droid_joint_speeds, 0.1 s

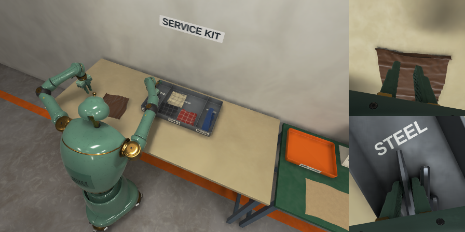R joints 118 1 -110 36 127 -93 -101, 754 -108 20, 25 -9 -96, -30 -95 1, 18. L joints 131 67 -85 107 164 -136 3, 481 328 152, -1 -13 -99, 100 -6 0, 23. Torso joints 149. Base. Camera -350 -621 1287, 60 17 -78, 36 -93 7

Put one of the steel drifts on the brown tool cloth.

[0.00, 0.03, 0.01, 0.05, 0.01, 0.00, 0.02, 0.83, 0.00, 0.00, 0.00, 0.00, 0.00, 0.00, 0.00, 0.79, 0.000, 0.000, 0.000, 0.00]
